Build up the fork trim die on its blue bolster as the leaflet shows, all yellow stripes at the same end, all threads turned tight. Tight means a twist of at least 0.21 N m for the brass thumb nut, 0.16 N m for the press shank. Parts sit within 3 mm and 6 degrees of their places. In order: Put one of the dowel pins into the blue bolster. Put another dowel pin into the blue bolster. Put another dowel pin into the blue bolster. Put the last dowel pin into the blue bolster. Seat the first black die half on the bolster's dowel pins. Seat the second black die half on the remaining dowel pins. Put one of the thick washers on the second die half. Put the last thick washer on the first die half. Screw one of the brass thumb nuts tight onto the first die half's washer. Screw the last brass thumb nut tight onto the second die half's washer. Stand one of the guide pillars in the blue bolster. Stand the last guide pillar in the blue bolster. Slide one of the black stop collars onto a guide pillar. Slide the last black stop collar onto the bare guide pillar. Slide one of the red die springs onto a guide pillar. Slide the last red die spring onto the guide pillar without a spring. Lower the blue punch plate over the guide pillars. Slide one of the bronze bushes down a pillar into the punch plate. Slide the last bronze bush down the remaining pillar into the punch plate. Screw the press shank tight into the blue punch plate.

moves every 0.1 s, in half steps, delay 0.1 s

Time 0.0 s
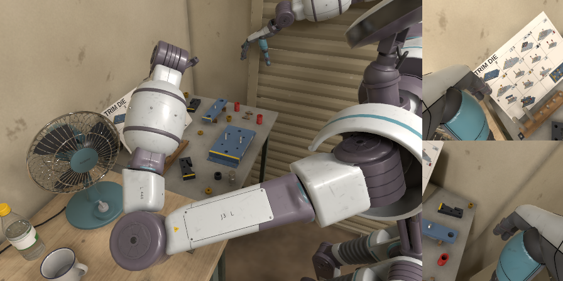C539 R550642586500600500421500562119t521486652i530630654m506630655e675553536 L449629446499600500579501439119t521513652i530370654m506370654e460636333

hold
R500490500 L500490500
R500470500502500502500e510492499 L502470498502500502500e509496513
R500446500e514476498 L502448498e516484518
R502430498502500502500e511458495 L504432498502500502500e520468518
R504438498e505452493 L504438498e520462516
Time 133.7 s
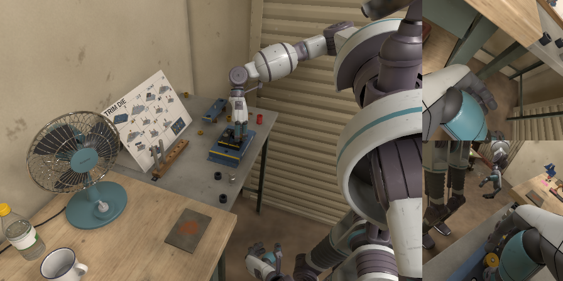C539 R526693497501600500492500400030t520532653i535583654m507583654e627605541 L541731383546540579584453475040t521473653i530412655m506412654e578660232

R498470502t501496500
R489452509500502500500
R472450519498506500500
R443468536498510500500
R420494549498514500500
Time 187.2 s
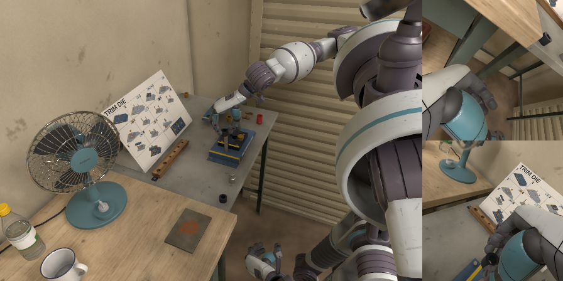C539 R508667479496600500401496512019t522537653i534577655m509577654e633605540 L541731383546540579584453475040t521473653i530412655m506412654e578660232

R507496527500514500500
R505500513500506500500
R502500504
hold
hold
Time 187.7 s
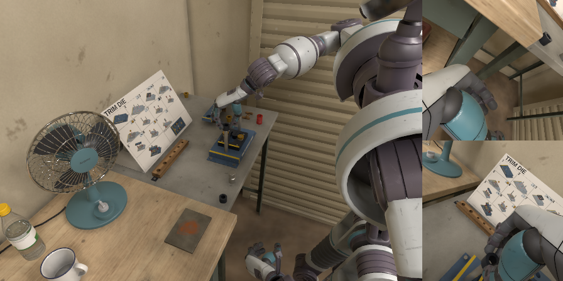C539 R509667482497600501402497518019t522537653i534577655m509577654e634601540 L541731383546540579584453475040t521473653i530412655m506412654e578661232

hold
R500504502498500502500
R500508502496500504500
R500508502
R500508500
R500506500
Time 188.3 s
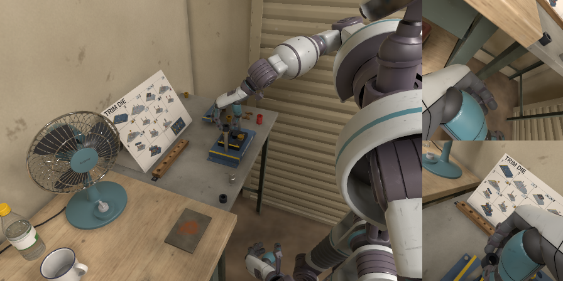C539 R509668483495600499402496518019t522537653i534577655m509577654e635600540 L541731383546540579584453475040t521473653i530412655m506412654e578661232

R500506500
R500506500
R500508498
R500510500
R500510500
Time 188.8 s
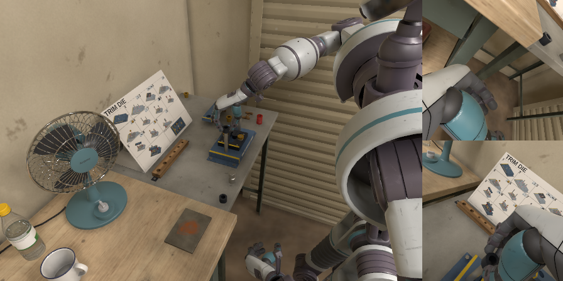C539 R509670482495600499402496518019t522537653i534577655m509577654e635601540 L541731383546540579584453475040t521473653i530412655m506412654e578661232

R500508500
hold
hold
hold
R500512500
R500532500
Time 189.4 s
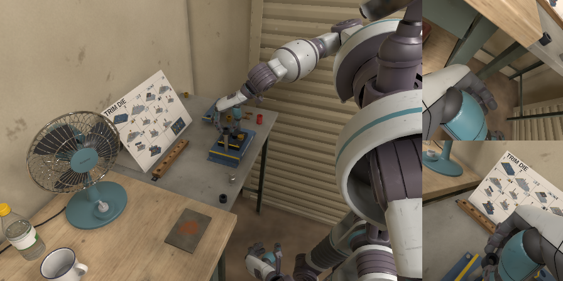C539 R509672483495600499402495518019t522537653i534577655m509577654e635602540 L541731383546540579584453475040t521473653i530412655m506412654e578661232

R502560500
R500580500
R500586500
R500580502e499546488
R502558500
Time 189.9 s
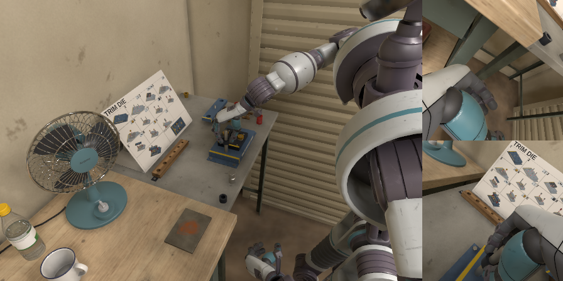C539 R509691483496600499402496518019t522537653i534577655m509577654e635614537 L541731383546540579584453475040t521473653i530412655m506412654e578661232

R500536498
R500520500
R500514500
hold
hold
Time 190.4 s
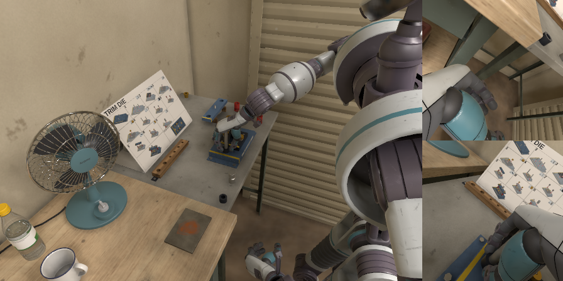C539 R509697483495600499402496518019t522537653i534577655m509577654e635618536 L541731383546540579584453475040t521473653i530412655m506412654e578661232

hold
R500500500500498500500t500506499i500497499m500498499
R500500500500494500500t499500500i500499500m500499500
R500500500500492500500t500499500i500501500m500501500
R500502500500494500500
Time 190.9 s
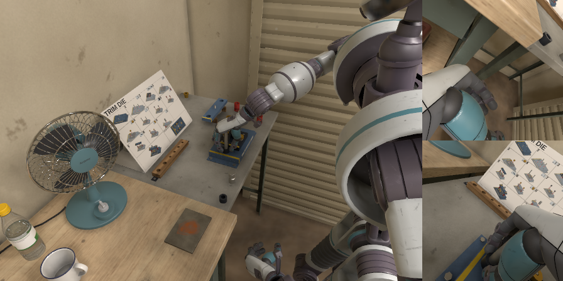C539 R509697483495600499401496515022t521535653i534578655m509578655e635616537 L541731383546540579584453475040t521473653i530412655m506412654e578661232

R500502500500494500500t500499500i500501500m500501500
R500500500500492500500i500502500m500502500
R500500500500492500500t500495500i499506500m500506500
R500498500500494500500t500492500i499511500m500511500
R500486500500496500500t500492500
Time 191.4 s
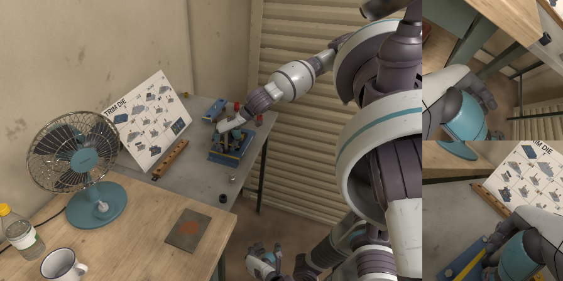C539 R509697482496600499400496509033t521531653i533584655m509585655e635615537 L541731383546540579584453475040t521473653i530412655m506412654e578661232

R500470500t500496500i500505500m500505500
R500442500
R500420500
R500406500
R500406498
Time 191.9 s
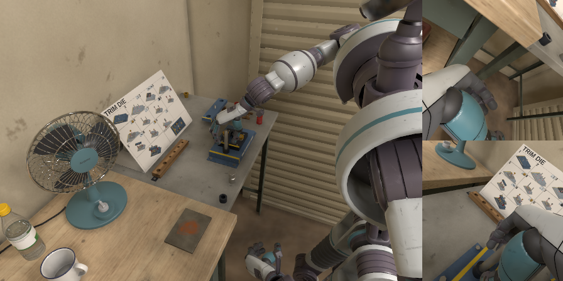C539 R509681483495600499400495508042t521527653i533589655m509590655e635604540 L541731383546540579584453475040t521473653i530412655m506412654e578661232

R500422496500498498500
R499442490500496498500
R496470465500486500500
R493492437500476500500
R490514412500468500500
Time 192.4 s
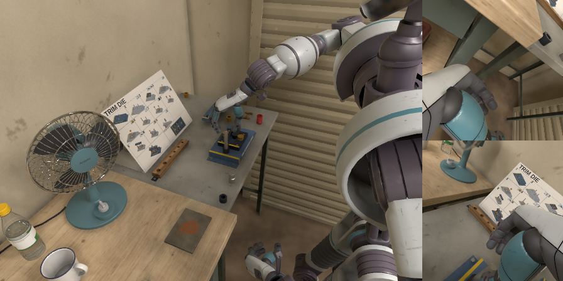C539 R509669475496600499400496499042t521527653i533589655m509590655e633603540 L541731383546540579584453475040t521473653i530412655m506412654e578661232

R489526400500462500500
R488534394500460500500
R488538396500460500500
R488542398500462500500e437592471
R490544398500462500500
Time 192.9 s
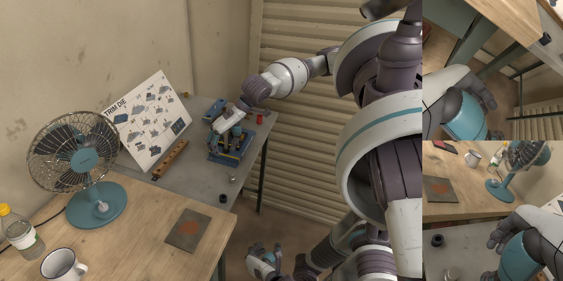C539 R506678449497600498407496465042t521527653i533589655m509590655e619630534 L541731383546540579584453475040t521473653i530412655m506412654e578661232

R489546400500462500500
R489546404500464500500
R491544418500470500500
R493542435500476500500
R496542461500484500500
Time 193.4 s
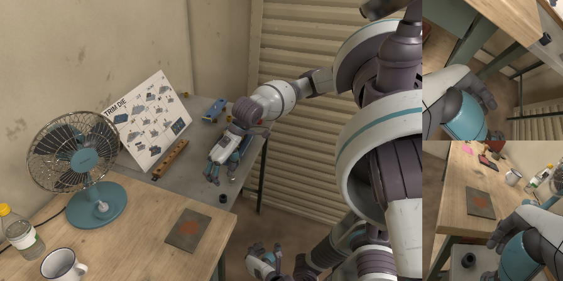C539 R503690426498600498421497439042t521527653i533589655m509590655e605648524 L541731383546540579584453475040t521473653i530412655m506412654e578661232

R498542482
R500538496
R502528498
R500514500
hold
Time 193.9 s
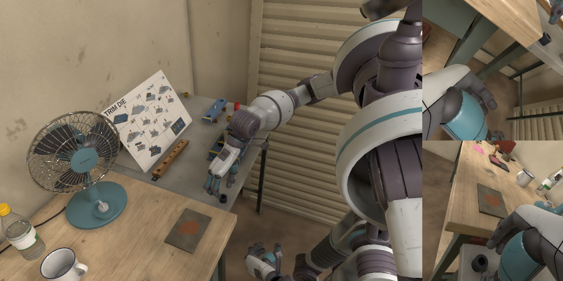C539 R503698424498600498423497437042t521527653i533589655m509590655e605652522 L541731383546540579584453475040t521473653i530412655m506412654e578661232

hold
hold
R503506494500498500500t500502500i500498500m500499500
R505512489t501506499i500496499m500498499
R506524487t500502500i500498500m500498500
R503530490t500502500i500498500m500499500
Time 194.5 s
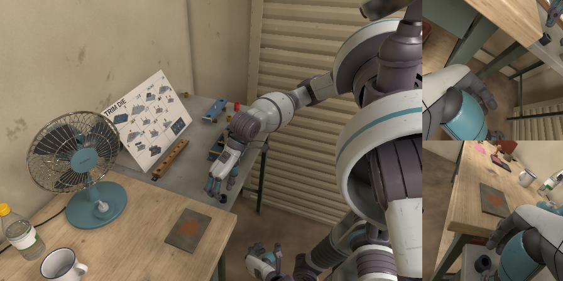C539 R504700422498600498423497436036t522530653i533586655m509588654e605654521 L541731383546540579584453475040t521473653i530412655m506412654e578661232

R500528496t500505499i500497499m500498499
R500520498t500499500i501500500m500499500
R500510500
R500504500
Ri500501500
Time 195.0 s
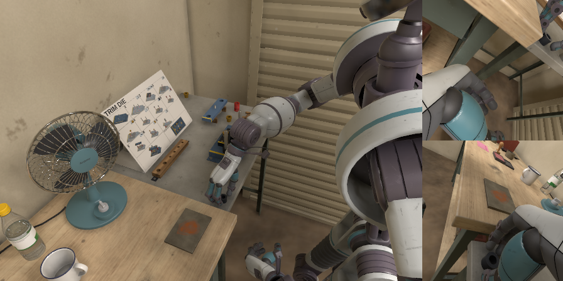C539 R504705421498600498423497436037t521529653i534587655m509587654e606655520 L541731383546540579584453475040t521473653i530412655m506412654e578661232

hold
Rt500501500i500497500m500498500
Rt500504500i500495500m500495500
Ri500495500
Rt500504500i500494500m500495500
Rt500503500i500494500m500495500
Rt500503500i500494500m500495500
